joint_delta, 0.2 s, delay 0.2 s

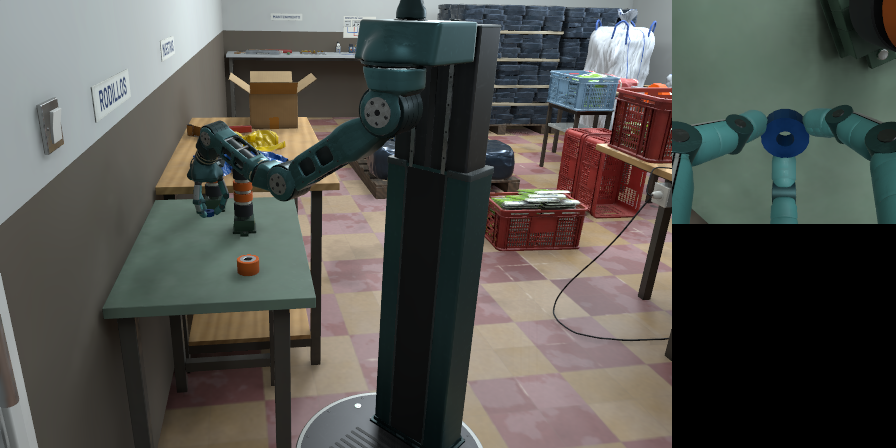R joints 82 48 67 -9 -76 -168, 149 -593 83, 0 0 -100, 9 100 0, 29, tips 0 -22 152, 21 12 152, -19 11 153. Torso joints 566. Base. Camera 1015 725 636, -68 -64 -36, -69 73 2

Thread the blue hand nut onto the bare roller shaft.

R500501503500496499485t500506498i493496497m508495497 T540 B500500500
